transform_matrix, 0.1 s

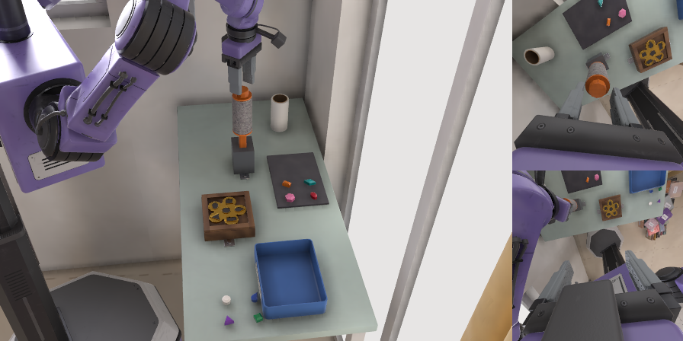R 355 -122 504, 0 0 -100, -43 -90 0, 94. L 499 -79 260, 0 0 -100, -89 -46 0, 46. Base. Camera -57 -1054 980, 39 64 -66, 86 -52 1
right matrix: 0.902 -0.432 0.001 0.355 -0.432 -0.902 -0.004 -0.122 0.003 0.003 -1.000 0.504; gripper: 0.094
left matrix: 0.460 -0.888 -0.003 0.499 -0.888 -0.460 0.004 -0.079 -0.005 0.001 -1.000 0.260; gripper: 0.046
base: 0.000 0.000 0.000

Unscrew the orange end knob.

right matrix: 0.902 -0.432 0.001 0.355 -0.432 -0.902 -0.004 -0.122 0.002 0.003 -1.000 0.504
left matrix: 0.379 -0.925 0.000 0.498 -0.925 -0.379 0.002 -0.079 -0.002 -0.001 -1.000 0.243
base: 0.000 0.000 -0.001
